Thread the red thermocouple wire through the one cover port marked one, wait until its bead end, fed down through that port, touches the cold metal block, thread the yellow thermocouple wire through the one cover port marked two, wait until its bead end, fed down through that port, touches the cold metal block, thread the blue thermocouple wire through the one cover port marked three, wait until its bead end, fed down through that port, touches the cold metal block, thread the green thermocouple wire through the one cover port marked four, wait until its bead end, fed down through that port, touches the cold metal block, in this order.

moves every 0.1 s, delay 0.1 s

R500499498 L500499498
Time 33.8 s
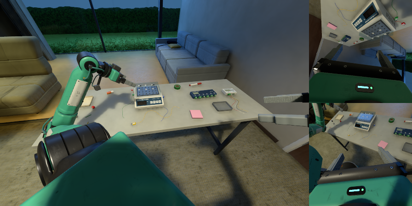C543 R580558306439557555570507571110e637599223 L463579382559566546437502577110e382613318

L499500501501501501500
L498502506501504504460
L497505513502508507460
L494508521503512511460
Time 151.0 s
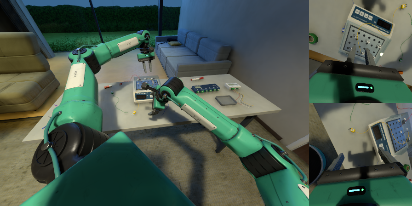C543 R493603358460580545507454589110e585590279 L485589429513598486408506462029e420547365

hold
hold
hold
hold
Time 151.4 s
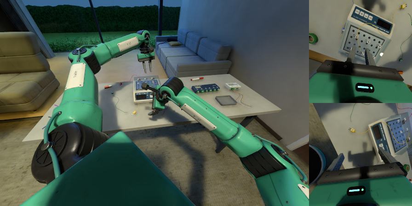C543 R493603358460580545507454589110e585590279 L485589429513598486408506462029e420547365

hold
hold
hold
hold
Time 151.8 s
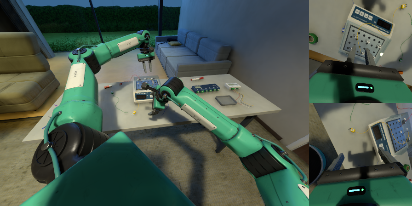C543 R493603358460580545507454589110e585590279 L485589429513598486408506462029e420547365

hold
hold
hold
hold
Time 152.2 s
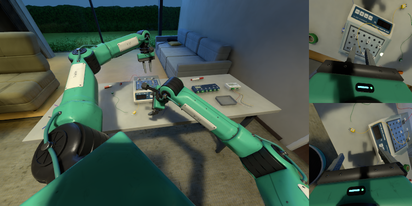C543 R493603358460580545507454589110e585590279 L485589429513598486408506462029e420547365

hold
hold
hold
hold
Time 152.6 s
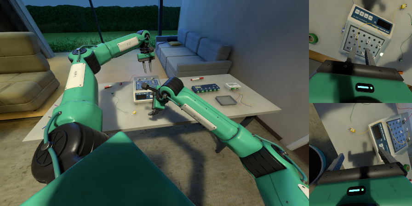C543 R493603358460580545507454589110e585590279 L485589429513598486408506462029e420547365

hold
hold
hold
hold
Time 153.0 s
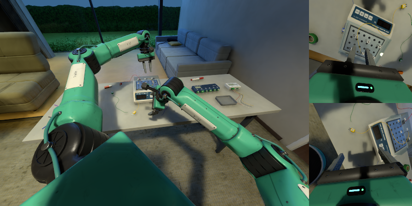C543 R493603358460580545507454589110e585590279 L485589429513598486408506462029e420547365

hold
hold
hold
hold
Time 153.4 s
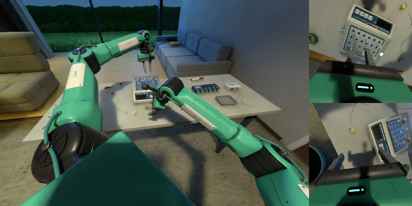C543 R493603358460580545507454589110e585590279 L485589429513598486408506462029e420547365

hold
hold
hold
hold
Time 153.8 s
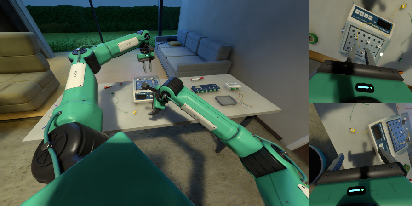C543 R493603358460580545507454589110e585590279 L485589429513598486408506462029e420547365

hold
hold
hold
hold
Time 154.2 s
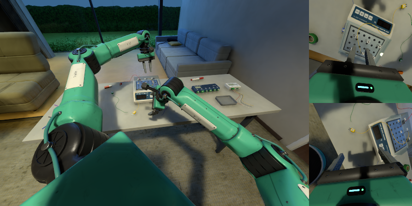C543 R493603358460580545507454589110e585590279 L485589429513598486408506462029e420547365

hold
hold
hold
hold
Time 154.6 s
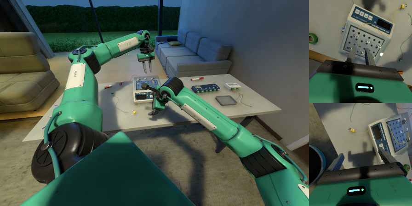C543 R493603358460580545507454589110e585590279 L485589429513598486408506462029e420547365

hold
hold
hold
hold
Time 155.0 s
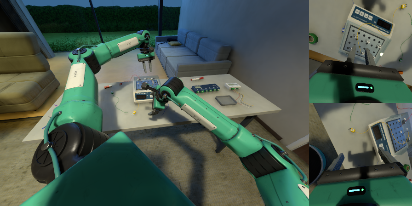C543 R493603358460580545507454589110e585590279 L485589429513598486408506462029e420547365

hold
hold
hold
hold
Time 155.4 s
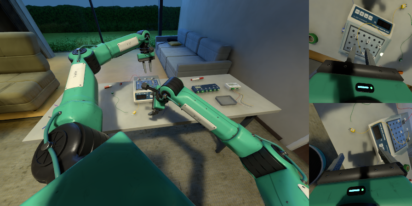C543 R493603358460580545507454589110e585590279 L485589429513598486408506462029e420547365

hold
hold
hold
hold
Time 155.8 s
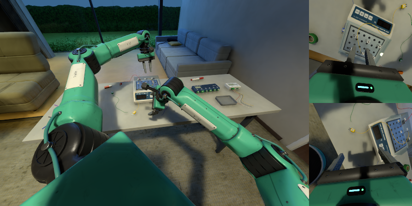C543 R493603358460580545507454589110e585590279 L485589429513598486408506462029e420547365

hold
hold
hold
hold
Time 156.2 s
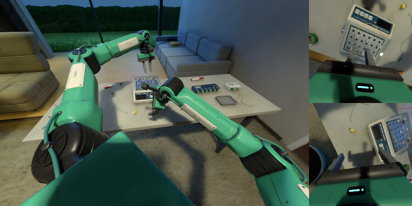C543 R493603358460580545507454589110e585590279 L485589429513598486408506462029e420547365

hold
hold
hold
hold
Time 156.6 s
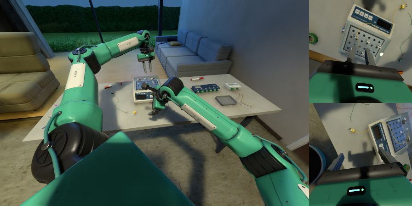C543 R493603358460580545507454589110e585590279 L485589429513598486408506462029e420547365

hold
hold
hold
hold
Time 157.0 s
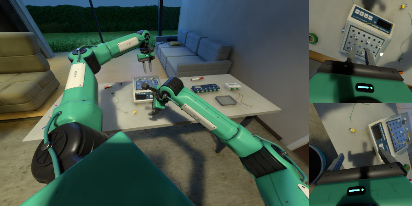C543 R493603358460580545507454589110e585590279 L485589429513598486408506462029e420547365

hold
hold
hold
hold
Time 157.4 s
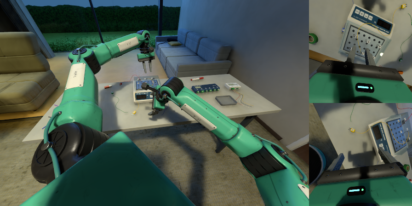C543 R493603358460580545507454589110e585590279 L485589429513598486408506462029e420547365

hold
hold
hold
hold
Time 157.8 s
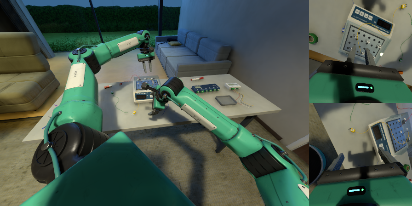C543 R493603358460580545507454589110e585590279 L485589429513598486408506462029e420547365

hold
hold
hold
hold
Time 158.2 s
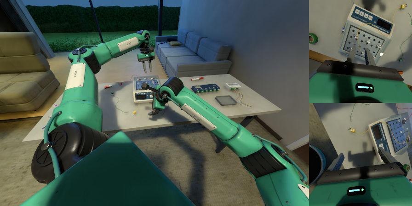C543 R493603358460580545507454589110e585590279 L485589429513598486408506462029e420547365

hold
hold
hold
hold
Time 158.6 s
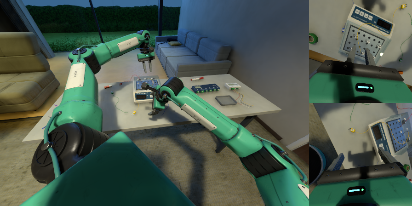C543 R493603358460580545507454589110e585590279 L485589429513598486408506462029e420547365

hold
hold
hold
hold
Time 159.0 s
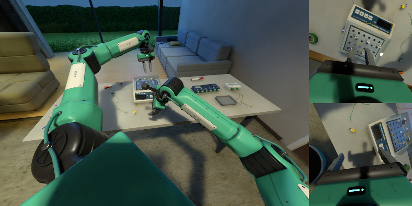C543 R493603358460580545507454589110e585590279 L485589429513598486408506462029e420547365

hold
hold
hold
hold
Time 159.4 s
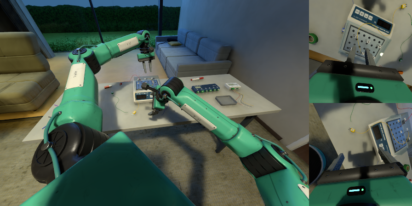C543 R493603358460580545507454589110e585590279 L485589429513598486408506462029e420547365

hold
hold
hold
hold
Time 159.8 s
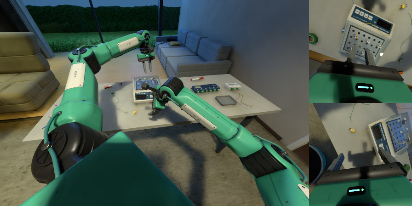C543 R493603358460580545507454589110e585590279 L485589429513598486408506462029e420547365

hold
hold
hold
hold
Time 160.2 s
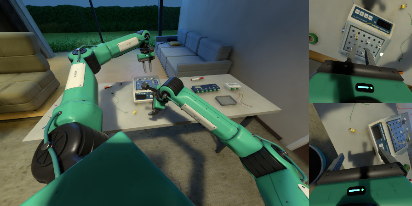C543 R493603358460580545507454589110e585590279 L485589429513598486408506462029e420547365

hold
hold
hold
hold
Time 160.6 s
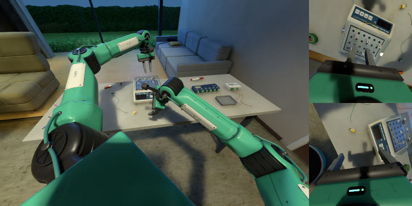C543 R493603358460580545507454589110e585590279 L485589429513598486408506462029e420547365

hold
hold
hold
hold
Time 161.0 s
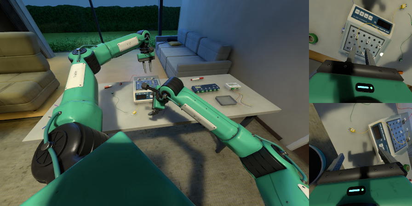C543 R493603358460580545507454589110e585590279 L485589429513598486408506462029e420547365

hold
hold
hold
hold
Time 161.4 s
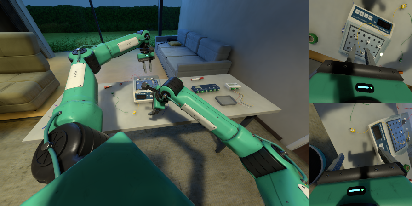C543 R493603358460580545507454589110e585590279 L485589429513598486408506462029e420547365

hold
hold
R502498495 L501499497501503500511
R504497491 L503499495501507500500
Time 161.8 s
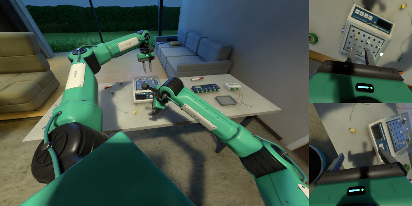C543 R493603358460580545507454589110e585590279 L485589429512598486408506462029e420547365

R508495485 L505500491502514499500
R511494479 L506501488503520497500
R515493473 L507502486504524497500
R517492468 L509502485504527497500
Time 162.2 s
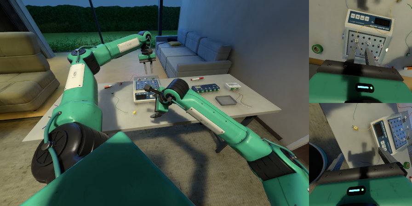C543 R498601349460580545507454588110e592591276 L488590425511599487401510490040e419548365

R518491467 L509502484504529497500
R518492468e520506486 L509502484504529497500
R515492471 L509502484504529497500
R512494476 L509502484504529497500e500499500
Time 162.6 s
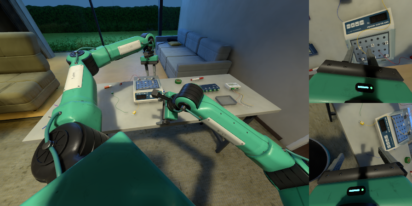C543 R506597336460580545507454588110e601593270 L492592419510599489407513534040e417549365

R509495483 L509502484503528497500
R506497489 L509502484503528497500
R503498494 L509503484503529498500
L509503484503529498500
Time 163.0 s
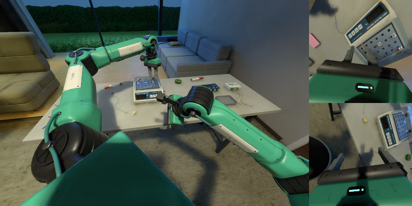C543 R509596332460580545507454588110e604593268 L495593414509599490427514567040e416549364

L509502484503529498500
L509502483503529498500
L509502483503529498500e502500501
L509502484503529497500e503497501
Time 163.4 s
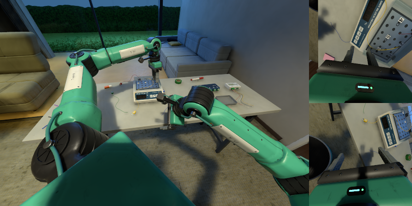C543 R509596332460580545507454589110e605593268 L499595407507599491463511592040e417550365

L509502484503529498500e503499501
L509502484503528498500
L510502484502528498500
L509503484502529499500
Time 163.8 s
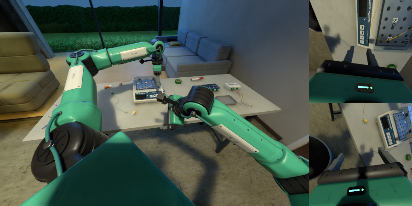C543 R509596332460580545507454589110e605593268 L504596401507599493506507600040e417550365

L509503484503529499500
L509502484503529499500
L509502484502529499500
L509503484502529499500e506498502
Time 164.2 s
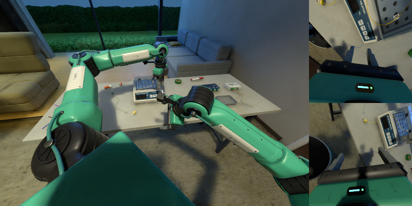C543 R509596332460580545507454589110e605593268 L508598395505600494548503588040e418551365

L509503484502529499500
L509503484502529499500
L509505485502529499500
L509506485502529500500
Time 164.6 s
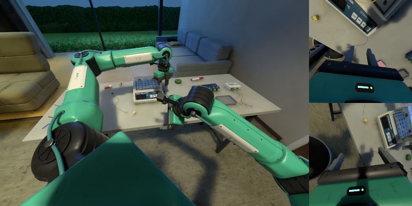C543 R509596332460580545507454589110e604593268 L512600388504600496584499554040e421551367

L508507486501529500500
L508508486501529500500e508501503
L507509488502528500500e506499502
L506510488502529500500
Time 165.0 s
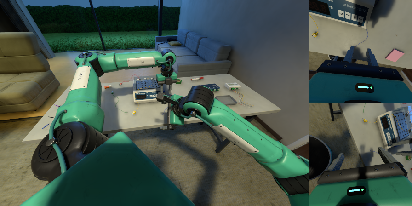C543 R509596332460580545507454589110e604593268 L516604382502600497599498513040e424551368

L506512489501529500500
L505513491501529500500
L504515492501529500500
L503516493501528500500
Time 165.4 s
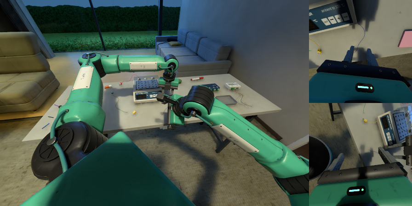C543 R509596332460580545507454589110e604593268 L518610379501600498595499469040e426553369

L502519495501525500500
L502522496501521500500
L502524496501514500500e506505502
L501523497500508500500
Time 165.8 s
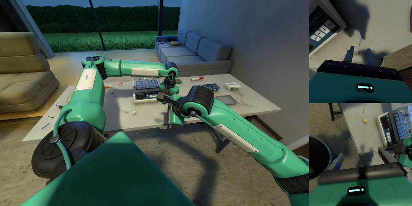C543 R509596332460580545507454589110e604593268 L519620377500600499581500441040e427556369

L500518498
L500511498500501500500
hold
L500500499
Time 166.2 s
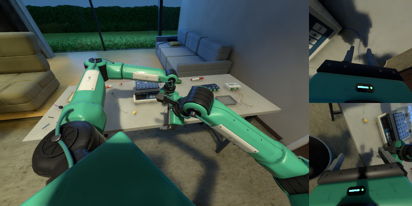C543 R509596332460580545507454589110e604593268 L519626377500600499579499438040e428558369

hold
hold
L500499499501500500475
L499500499
L499502499
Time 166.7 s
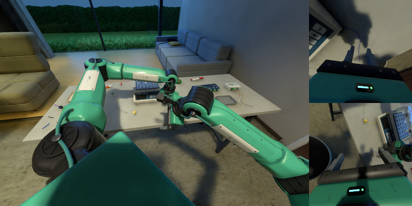C543 R509596332460580545507454589110e604593268 L519626377500600500579500439028e428558370

L498503499
L498503499
L498503499
L499504499
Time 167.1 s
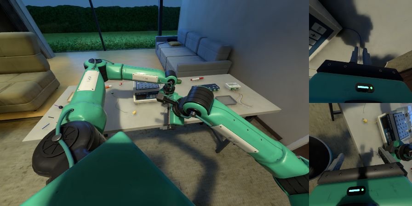C543 R509596332460580545507454589110e604593268 L518628377500600500579500439015e427559369

L499504499
L499504499
L499504499
L499504499
